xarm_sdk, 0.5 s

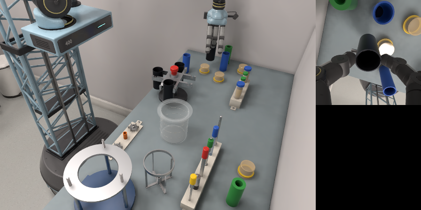R 605 514 156, 0 -1 -100, 40 -92 1, 41, tips 0 -33 176, 30 102 173, 0 31 178, -30 103 172. Base. Camera 977 -676 746, -39 65 -65, 86 51 0
arm.set_servo_cartesian([604.8, 514.2, 155.8, 179.7, 0.2, 23.5])
arm.set_gripper_position(229)
arm.move_thumb(0.0, -33.4, 175.7)
arm.move_index(30.3, 101.6, 173.1)
arm.move_middle(0.0, 30.9, 177.9)
arm.move_ring(-30.3, 103.4, 172.4)
base.move(0.0, 0.0, 0.0)

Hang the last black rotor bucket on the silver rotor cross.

arm.set_servo_cartesian([615.9, 396.0, 203.5, 179.7, 0.2, 24.0])
arm.set_gripper_position(148)
arm.move_thumb(0.0, -23.8, 173.4)
arm.move_index(30.3, 94.2, 176.2)
arm.move_middle(0.0, 16.8, 173.5)
arm.move_ring(-30.3, 95.7, 176.2)
